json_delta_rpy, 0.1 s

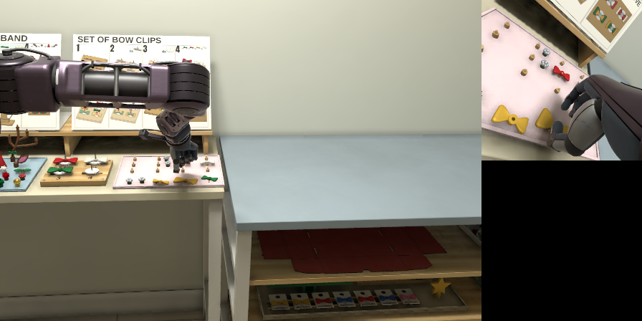R 489 -293 40, 0 0 -100, 99 15 0, 10, tips 14 23 90, 14 55 91, 5 36 63, -9 34 56, -18 33 50. Base. Camera -618 -817 578, 88 28 -38, 31 -95 3

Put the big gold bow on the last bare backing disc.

{"arm": {"position": {"x": 1.1, "y": -3.8, "z": -5.4}, "rotation": {"roll": 0.0, "pitch": 0.1, "yaw": -0.3}}}
